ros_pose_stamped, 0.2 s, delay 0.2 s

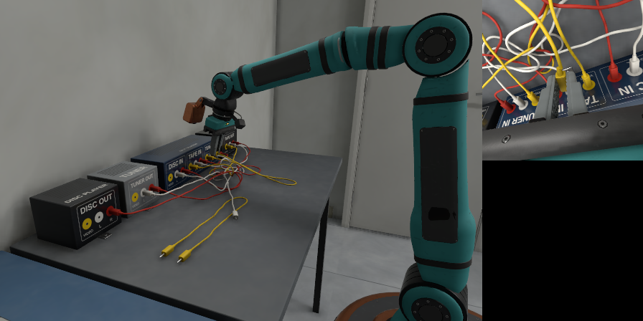R 706 -228 908, 25 -9 -96, 31 95 -1, 12. Camera 361 769 1198, 24 -93 -29, -97 -25 1
pose: {position: {x: 0.7059, y: -0.2284, z: 0.9077}, orientation: {x: 0.155, y: 0.979, z: -0.027, w: 0.131}}
gripper: {position: 0.0118}

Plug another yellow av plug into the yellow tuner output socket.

pose: {position: {x: 0.7352, y: -0.0856, z: 0.9086}, orientation: {x: 0.113, y: 0.985, z: -0.015, w: 0.133}}
gripper: {position: 0.0000}
